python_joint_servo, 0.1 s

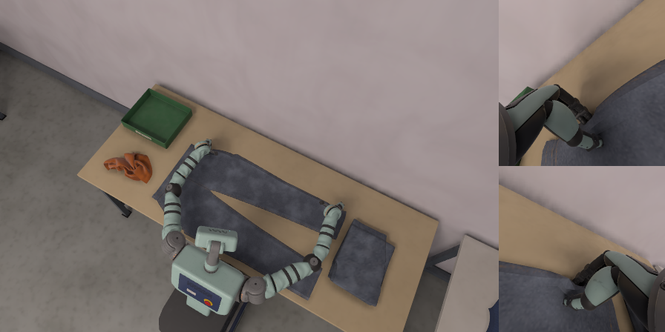R joints 92 62 -64 50 -129 66 -150, 776 -417 813, 9 15 -98, 86 -51 0, 21, tips 14 10 104, 18 38 104, 4 48 105. L joints 84 57 -39 52 73 -82 58, 761 422 812, -1 -1 -100, -91 -41 1, 26, tips 13 -1 104, 18 -39 104, 4 -40 105. Torso joints 92. Base. Camera -69 -274 2741, 39 20 -90, 48 -88 2
right.servo_j([1.608, 1.088, -1.112, 0.873, -2.253, 1.154, -2.620])
right.gripper.move(0.021)
right.move_thumb(0.014, 0.010, 0.104)
right.move_index(0.018, 0.038, 0.104)
right.move_middle(0.004, 0.048, 0.105)
left.servo_j([1.460, 1.000, -0.687, 0.908, 1.281, -1.424, 1.015])
left.gripper.move(0.026)
left.move_thumb(0.013, -0.001, 0.104)
left.move_index(0.018, -0.039, 0.104)
left.move_middle(0.004, -0.040, 0.105)
torso.move(0.092)
base.move(0.000, 0.000, 0.000)

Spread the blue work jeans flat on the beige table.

right.servo_j([1.605, 1.083, -1.113, 0.866, -2.256, 1.148, -2.618])
right.gripper.move(0.019)
right.move_thumb(0.013, 0.011, 0.104)
right.move_middle(0.004, 0.044, 0.105)
left.servo_j([1.453, 0.998, -0.690, 0.911, 1.269, -1.409, 1.016])
left.gripper.move(0.002)
left.move_thumb(0.014, -0.024, 0.103)
left.move_index(0.017, -0.030, 0.100)
left.move_middle(0.004, -0.036, 0.102)
